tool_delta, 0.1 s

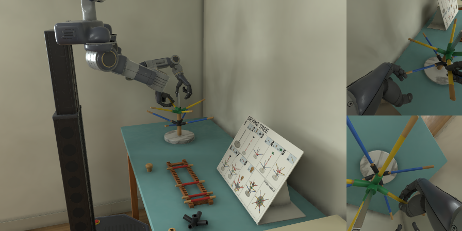R -24 519 1783, 77 51 39, -57 82 5, 6, tips 15 35 124, 23 56 126, 7 56 125, -10 43 56, -22 42 51. L 41 514 1914, -27 93 -24, -93 -19 33, 43, tips 15 -18 125, 24 -76 125, 6 -76 125, -10 -40 66, -21 -39 60. Base. Camera 718, -1 32 95, 100 3 0

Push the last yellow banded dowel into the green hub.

R501500501500500500494t501505499i500498499m499497499r500499501l500500500 L500500500500500500499t500500500i500500500m500500500r500500500l500500499 B500500500
